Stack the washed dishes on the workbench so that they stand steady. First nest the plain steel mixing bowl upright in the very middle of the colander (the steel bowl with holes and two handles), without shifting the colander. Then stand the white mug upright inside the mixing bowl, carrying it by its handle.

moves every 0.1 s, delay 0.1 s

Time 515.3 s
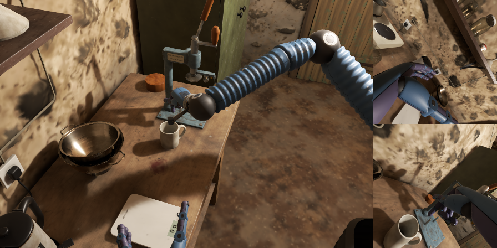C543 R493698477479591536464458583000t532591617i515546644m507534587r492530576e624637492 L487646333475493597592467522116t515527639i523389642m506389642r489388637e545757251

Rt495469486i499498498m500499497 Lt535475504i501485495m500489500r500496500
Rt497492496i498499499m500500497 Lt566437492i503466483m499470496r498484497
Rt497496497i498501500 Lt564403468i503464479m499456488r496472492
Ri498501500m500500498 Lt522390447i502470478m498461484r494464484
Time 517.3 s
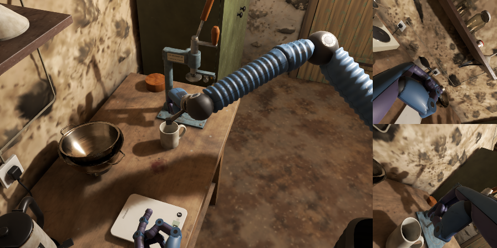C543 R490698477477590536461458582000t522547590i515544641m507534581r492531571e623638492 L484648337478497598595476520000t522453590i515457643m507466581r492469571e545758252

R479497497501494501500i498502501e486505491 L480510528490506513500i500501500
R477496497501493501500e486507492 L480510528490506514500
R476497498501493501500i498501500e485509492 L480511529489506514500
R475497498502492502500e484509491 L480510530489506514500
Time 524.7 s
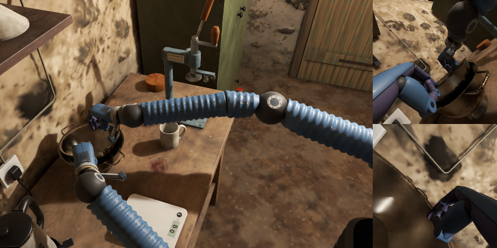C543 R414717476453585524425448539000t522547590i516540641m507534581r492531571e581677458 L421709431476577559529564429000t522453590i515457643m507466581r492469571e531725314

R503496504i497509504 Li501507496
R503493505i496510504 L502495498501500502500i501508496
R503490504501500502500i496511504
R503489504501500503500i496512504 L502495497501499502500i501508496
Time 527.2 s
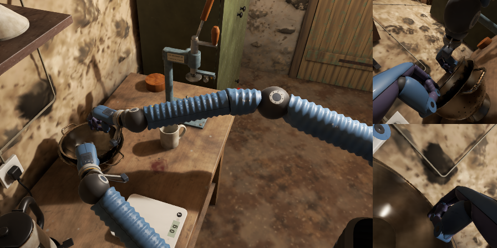C543 R414716474447581526429441538000t522547590i515543641m507534581r492531571e583674462 L420711433470574561524567430000t522453590i517464639m507466581r492469571e531728314

R502499499 L502498499i499495502
hold
Ri498502501
hold
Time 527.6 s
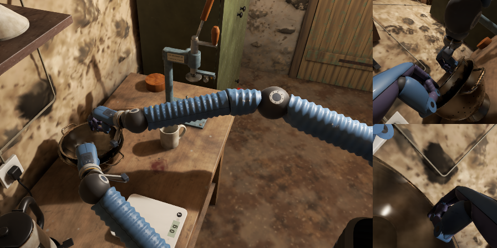C543 R414717473447581526429441538000t522547590i515543641m507534581r492531571e583674462 L421711433470574561524567430000t522453590i516459642m507466581r492469571e531729314

hold
hold
R503497499
Ri498499499
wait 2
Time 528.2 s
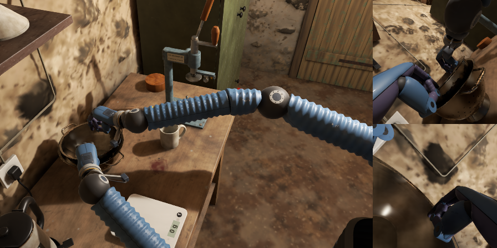C543 R414716473447581526429441538000t522547590i515544642m507534581r492531571e583674462 L421711433470574561524567430000t522453590i515458642m507466581r492469571e531728314

R496499498i498499499 L507497501
R491499498 L513497502
R489500498i498499499 L515497501
R491499500i498499499 L513497499
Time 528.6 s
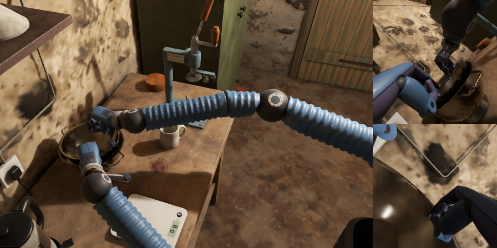C543 R413716473447581526429441538000t522547590i515543641m507534581r492531571e581676459 L422711433470574561524567430000t522453590i515458642m507466581r492469571e532730313

R495498503 L509496497
R499498504 L506496495
R501498505 L504497495
R502498504 L503498496
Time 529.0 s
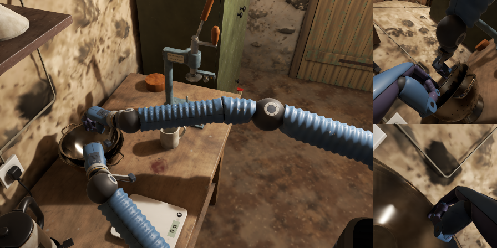C543 R409717474447581526429441538000t522547590i516542640m507534581r492531571e578680453 L426711433470574561525567430000t522453590i515458642m507466581r492469571e532733310

R502497503i498501501 L503499498
R503495502 L502500499i501504499
R503494502 L502501499i501505498
R503493502i497504503 L502502499500500501500i501506498
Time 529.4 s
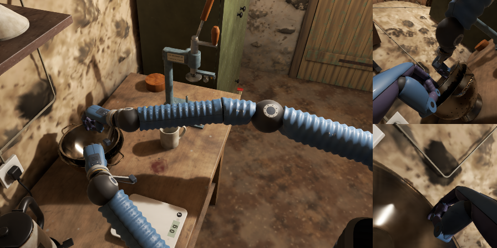C543 R408716475447581526429441538000t522547590i516537638m507534581r492531571e578681452 L427711432470574561524567430000t522453590i515454644m507466581r492469571e532734309

R504493501499500501500i497505503 L502502499i501507497
R504493501i497506503 L501502499
R504494502i497507503 L501501500i501508497
R503495501i497508504 Li501508496
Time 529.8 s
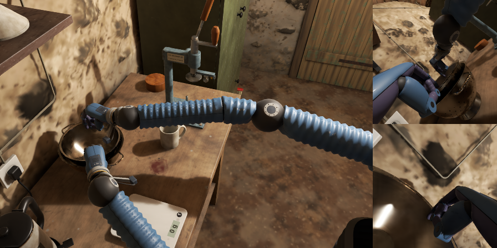C543 R408714475446581525429441539000t522547590i516537639m507534581r492531571e578680452 L427712432470573561524568430000t522453590i515455644m507466581r492469571e532735309

Li501509496
Ri496509504 L502499498
Ri496510505
Ri496511505 Li502509496
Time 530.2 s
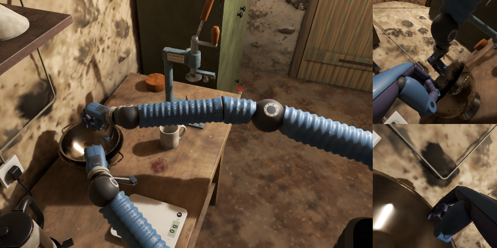C543 R408713475446581525429441538000t522547590i516538640m507534581r492531571e578680452 L427713432470573561524568430000t522453590i515456643m507466581r492469571e532735309

Ri496512505 L501498499i502510495
R504499500i496513504 L500498500i502511495
R505499498i496513504 L500498502
R506499497i496512504 L499498503i502511495
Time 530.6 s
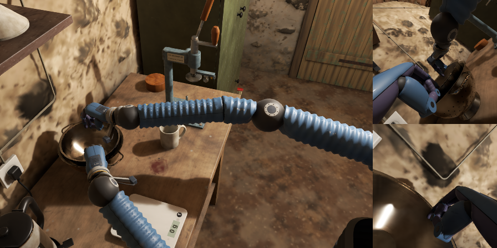C543 R408714475446581525429441538000t522547590i515542642m507534581r492531571e578680452 L427713432470573561524568430000t522453590i515457643m507466581r492469571e532735309

R506497496 L499497504
R506493494 L499493505
R506487494e498497492 L499488505i501505497
R506479494i498500499e497494490 L499479505
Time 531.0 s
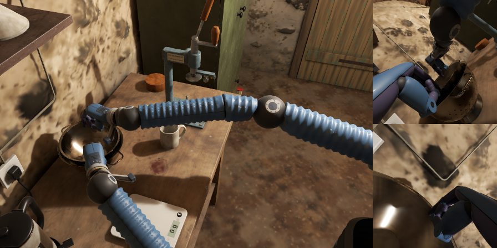C543 R409712473446581525429441539000t522547590i514551646m507534581r492531571e579678454 L425712435470574561524567430000t522453590i517465639m507466581r492469571e532733312

R506471494i499497498e498494490 L501471503
R510467494i499496497e500492497 L503467497i499497502
R514466494i499496497 L505465490i499496502
R517466492 L508466484i499495502
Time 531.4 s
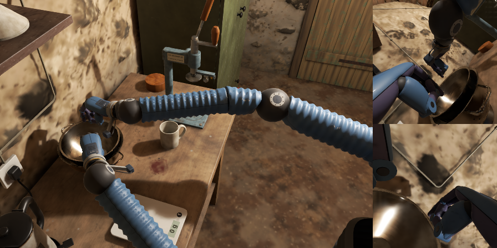C543 R411701470446581525429441538000t522547590i515547643m507534581r492531571e581670455 L425701435470574561524567430000t522453590i517465639m507466581r492469571e531726314

R519473490 L510473482i499495502
R517481492 L508481484i499496502
R514487494i498501500 L506487488
R508494497 L504493494i500498501
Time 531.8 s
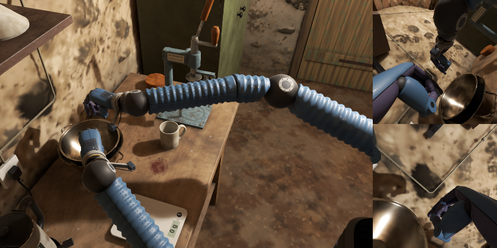C543 R418691467446580525429441538000t522547590i515545642m507534581r492531571e587661461 L428691428469574561524567430000t522453590i516459641m507466581r492469571e529723308

R504497499500500500500
hold
hold
hold
hold
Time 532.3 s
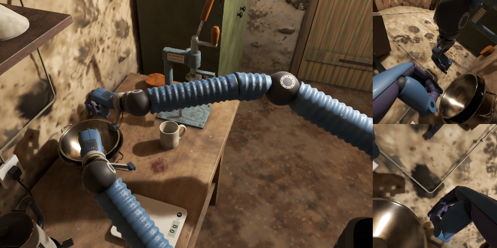C543 R419691467446580525429441539000t522547590i515545642m507534581r492531571e588659463 L428690427470574561524567430000t522453590i516458642m507466581r492469571e529723307

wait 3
Rt500500502i498504501m500500501
Rt499497522i496521504m499501509
Rt497474546i498541504m498515538
Rt495444547i502552500m497547556
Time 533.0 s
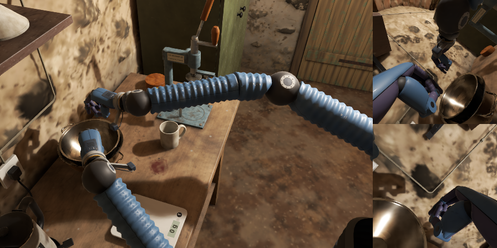C543 R419691467446580525429441539000t521546604i513558645m506535588r492531571e588659463 L429690427470574561524567430000t522453590i516458642m507466581r492469571e529723307

Rt495433525i506540497m498570546
Rt497455503i505525495m500559520
Rt499479496i503513497m502531503
Rt500493497i504506498m503510499
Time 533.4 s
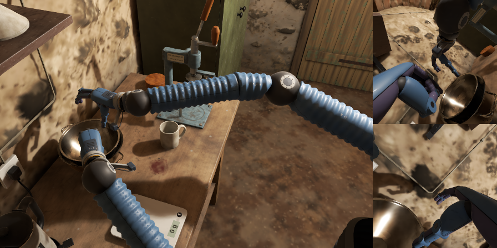C543 R419691467446580525429441539108t516480641i518605643m504601643r492531571e588659463 L429690427470574561524567430000t522453590i516458642m507466581r492469571e529723307

Ri504502500
Rm501502500
R504497500500501500500t500508502i501496500m500498500 L502496499
R511497502498503499500t500512502i501492500m500494500e500500499 L505493493
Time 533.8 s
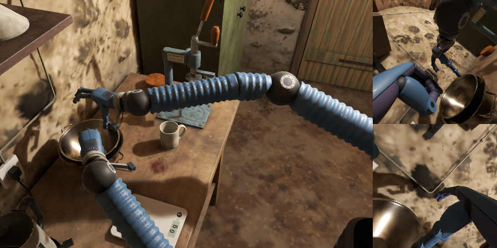C543 R419691467446581525429441539116t515474639i522611642m507611642r492531571e588659463 L429690427470574561524567430000t522453590i516458642m507466581r492469571e529723307

R521496505496505497500t499513504i501490501m500490500e506493506 L508488485e498499488
R533495508495507496500t499509503i501490501m500489500 L511485477
R542493510494510495500t500511500i501489500m500489500 L514482473500499500500
R547494512492511493500t500512500i500489500m500490500e519487521 L516484469
